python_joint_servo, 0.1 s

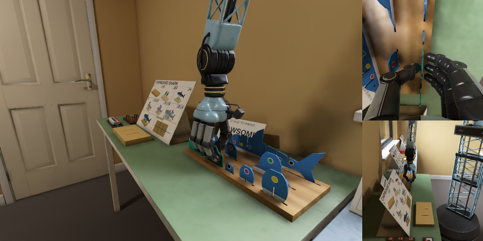R joints 67 78 22 104 87 -22 81, 438 -398 57, -1 0 -100, -65 76 0, 9, tips 0 -17 176, 30 15 178, 0 15 178, -30 15 178. Torso joints 817. Camera -100 -380 298, 96 15 -25, 15 -99 -2
arm.servo_j([1.162, 1.358, 0.389, 1.820, 1.527, -0.385, 1.408])
arm.gripper.move(0.009)
arm.move_thumb(0.000, -0.017, 0.176)
arm.move_index(0.030, 0.015, 0.178)
arm.move_middle(0.000, 0.015, 0.178)
arm.move_ring(-0.030, 0.015, 0.178)
torso.move(0.817)

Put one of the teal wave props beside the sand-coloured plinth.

arm.servo_j([1.163, 1.360, 0.386, 1.821, 1.505, -0.377, 1.427])
arm.gripper.move(0.000)
arm.move_thumb(0.000, -0.012, 0.176)
arm.move_index(0.030, 0.010, 0.178)
arm.move_middle(0.000, 0.010, 0.178)
arm.move_ring(-0.030, 0.010, 0.178)
